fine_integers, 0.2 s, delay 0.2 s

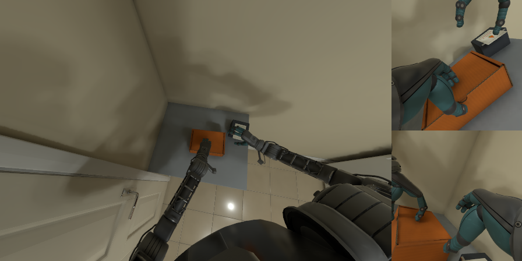R 354 -336 160, 53 45 -72, 70 24 67, 84, tips 14 -3 124, 21 96 125, 4 96 125, -13 96 122. L 371 -171 90, 17 -14 -98, -74 64 -22, 56, tips 15 -11 124, 21 -83 126, 4 -81 125, -13 -83 122. Base. Head -24 68. Camera 212 -23 911, 34 -15 -93, -41 -91 0
35428,-33552,15972,14744,22916,10621,8425,1440,-328,12420,2107,9590,12522,358,9604,12491,-1275,9645,12200,37150,-17087,8953,-12611,27529,-3032,5554,1522,-1131,12443,2098,-8262,12556,426,-8109,12497,-1253,-8305,12182,0,0,0,-4248,11856

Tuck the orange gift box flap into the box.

35684,-32146,14949,16376,20617,9458,5773,1504,1056,12430,2105,8189,12530,358,8218,12496,-1274,8417,12203,37668,-17394,11878,-12195,27678,-3477,5783,1520,-1068,12444,2104,-8283,12557,418,-8512,12701,-1251,-8321,12184,-7,-2,-1,-4241,11856
